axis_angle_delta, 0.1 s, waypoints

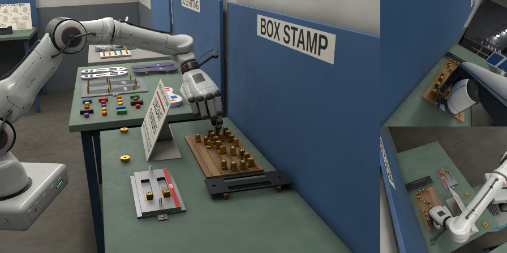R 674 345 57, 20 3 -98, 42 -90 6, 9, tips 21 45 177, 23 87 178, 8 62 105, -14 57 94, -30 55 85. Base. Camera 810 -1025 563, -15 92 -35, 99 15 -4

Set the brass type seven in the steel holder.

position: 0.1 0.0 -1.0; rotation: -0.46 0.82 0.35 0.3; gripper: 0.9; thumb: 0.0 0.0 0.0; index: 0.0 0.1 0.0; middle: 0.0 0.0 0.0; ring: 0.0 0.0 0.0; little: 0.0 0.0 0.0
base: 0.0 -0.1 0.0
